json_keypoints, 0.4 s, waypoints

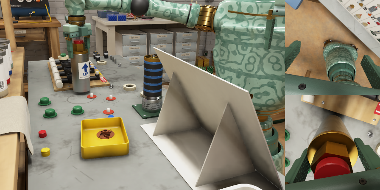R 564 -575 175, -1 -1 -100, -100 -4 1, 76. L 527 219 305, 0 0 -100, 0 -100 0, 110. Base. Camera 1263 372 430, -71 -61 -36, -65 76 1
{"right": {"points": [565.1, -574.3, 295.3, 612.2, -573.6, 175.0, 516.6, -577.3, 175.6]}, "left": {"points": [527.4, 218.9, 425.1, 527.2, 154.0, 305.0, 527.1, 284.0, 305.2]}, "base": [0.0, 0.0, 0.000]}

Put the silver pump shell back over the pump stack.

{"right": {"points": [550.0, -478.1, 411.0, 592.0, -469.7, 291.1, 508.5, -488.2, 291.0]}, "left": {"points": [526.1, 219.9, 425.4, 526.1, 154.9, 305.4, 526.0, 284.9, 305.4]}}
